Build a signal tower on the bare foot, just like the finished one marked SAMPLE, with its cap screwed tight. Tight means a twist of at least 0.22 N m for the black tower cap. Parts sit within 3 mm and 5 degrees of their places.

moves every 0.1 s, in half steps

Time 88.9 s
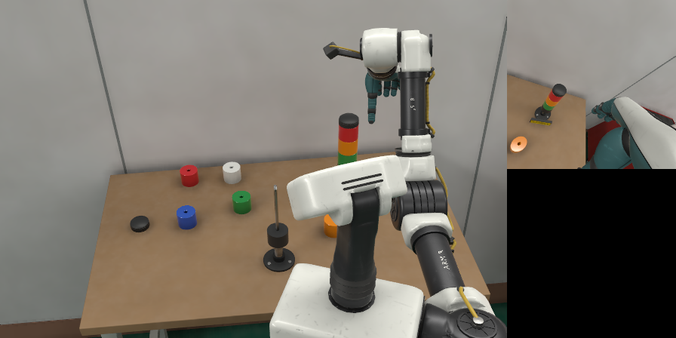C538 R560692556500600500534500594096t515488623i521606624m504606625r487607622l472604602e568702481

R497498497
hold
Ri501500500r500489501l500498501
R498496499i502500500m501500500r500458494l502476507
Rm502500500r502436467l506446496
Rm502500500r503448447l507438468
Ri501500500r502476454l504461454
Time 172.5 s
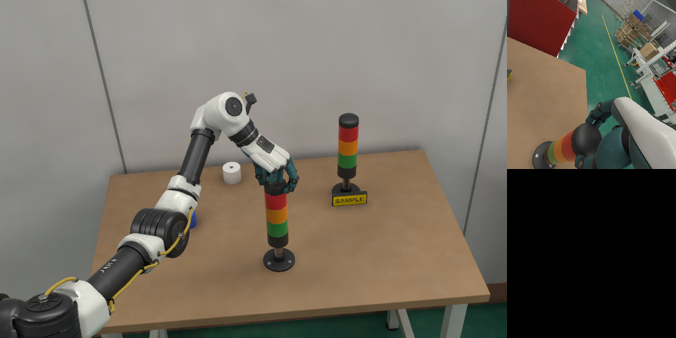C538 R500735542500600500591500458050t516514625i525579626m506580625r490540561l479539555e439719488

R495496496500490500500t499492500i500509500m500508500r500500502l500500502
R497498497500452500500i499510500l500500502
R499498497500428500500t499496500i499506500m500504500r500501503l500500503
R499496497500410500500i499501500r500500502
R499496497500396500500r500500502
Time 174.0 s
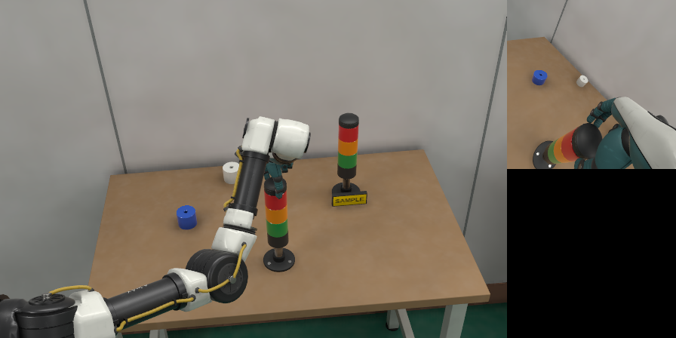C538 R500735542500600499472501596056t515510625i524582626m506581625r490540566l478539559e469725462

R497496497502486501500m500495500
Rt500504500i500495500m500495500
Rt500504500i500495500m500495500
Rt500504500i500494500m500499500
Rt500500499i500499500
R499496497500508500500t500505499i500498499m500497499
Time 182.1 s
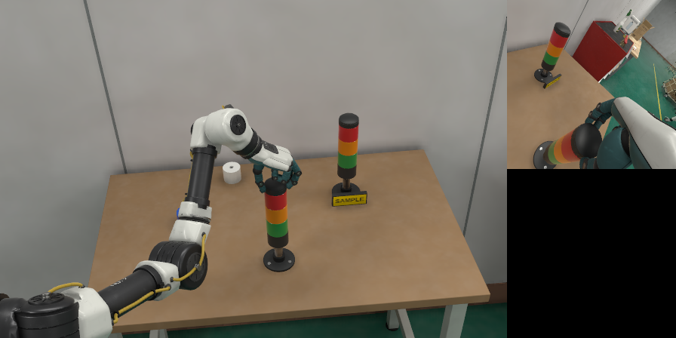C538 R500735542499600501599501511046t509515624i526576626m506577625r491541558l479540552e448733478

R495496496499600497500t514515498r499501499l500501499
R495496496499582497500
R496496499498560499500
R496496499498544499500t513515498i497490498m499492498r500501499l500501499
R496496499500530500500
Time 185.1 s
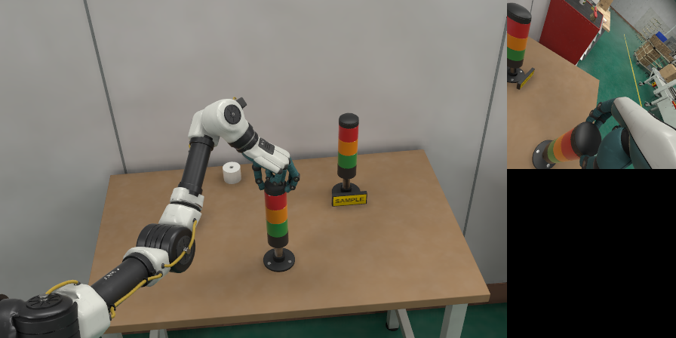C538 R500735541499600500598501480045t509518624i524579625m506578625r490540559l479539553e442727484

R498496499501558498500t511517497m500494498r500501497l500501498
R498496499500548500500
R499494502500536500500t516516497i498494499
R499494504501520498500
R500494504t517515498i498493499r499501499l500501499
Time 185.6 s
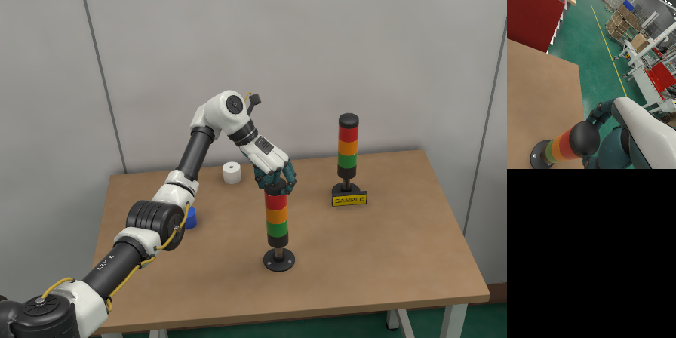C538 R499735541500600499588499452042t506520623i524579625m506576624r490541557l479540552e438715489

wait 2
Rt512509500i499496500m499497500
R500492504t503502500i500499500m500499500
R500492504502504501500t500499500i500502500m500502500
R500490504502502501500t501497500i500504500m501504500
R497484501505498498500t503492500i500507500m501507500r500499501l500499501
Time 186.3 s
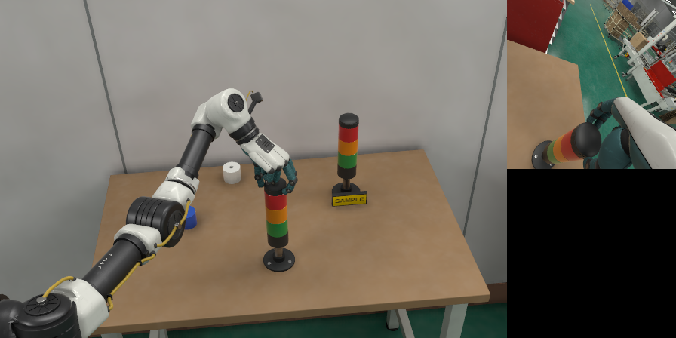C538 R500734542500600500588500452049t504516623i523582625m506580625r490542556l478541551e438713489

R497478497508494495500t507479500i500517500m500519500r500499504
R496472492512488492500t509480501i500512500m500520500l500498505
R495466492514484490500t507488501m500511500r500499507
R493462491519480488500t505498501m500501500
R492458488523476485500t502502500m500496500r500500504l501500502
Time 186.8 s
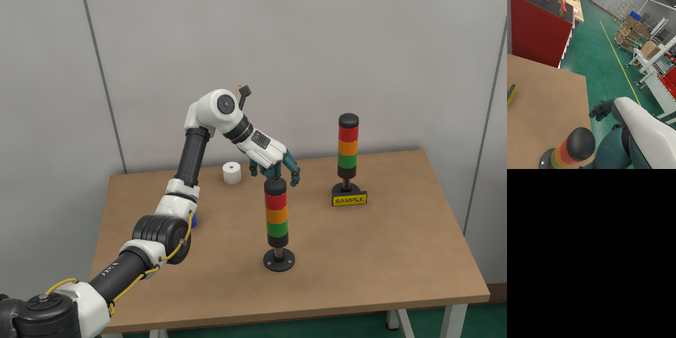C538 R500727542508599513593498463083t514498624i524595625m506596625r490540564l478539556e440723486

R491458484523474483500r500500502l501500502
R488460481523474483500r500500502
R484462475523474483500l500500502
R480466467525474484500
R474468460525474484500l500500502
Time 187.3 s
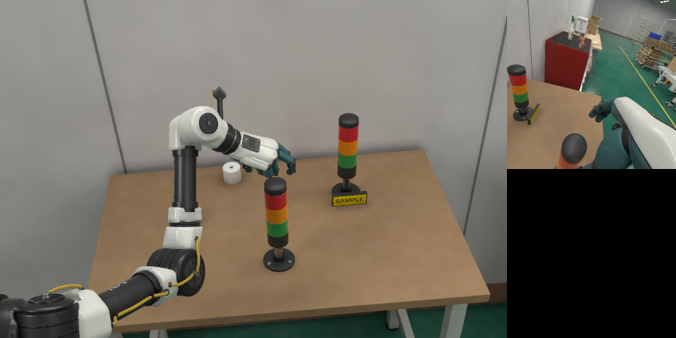C538 R497719537517592536598489483080t514499624i524595625m506595625r490540566l478539559e446737477

R470472455523476485500
R470478455520480486500
R470484459515484489500
R476488468512488492500
R481490476508490496500
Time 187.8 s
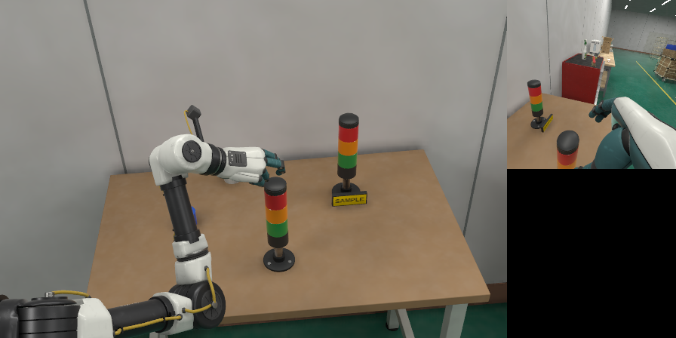C538 R490715528520584551598479496080t514499624i524595625m506595625r490540566l478539560e456746462

hold
R494494493500498500500
hold
hold
hold
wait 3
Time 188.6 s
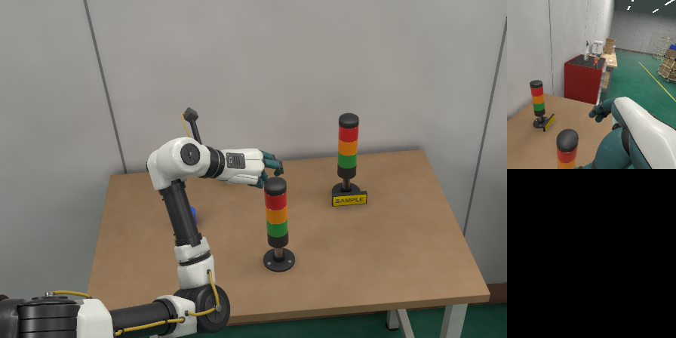C538 R490714527519584551598479497080t514499624i524595625m506595625r490540566l478539560e459746459

R498494499
hold
hold
hold
hold
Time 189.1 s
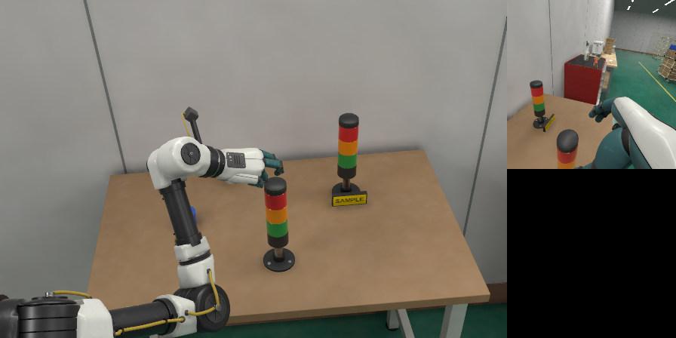C538 R490714527519584552598479497080t514499624i524595625m506595625r490540566l478539560e459746459

hold
hold
hold
hold
hold
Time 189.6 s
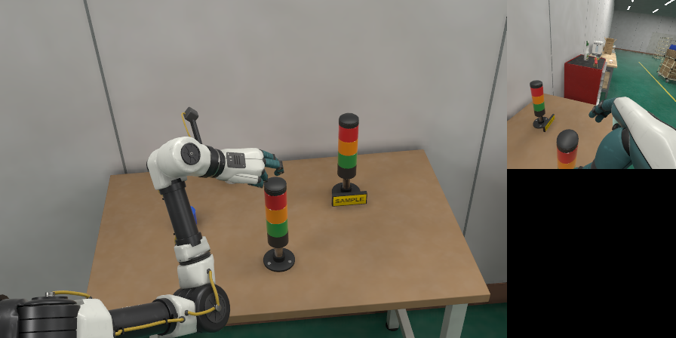C538 R490714527519584551598479497080t514499624i524595625m506595625r490540566l478539560e459746459

done
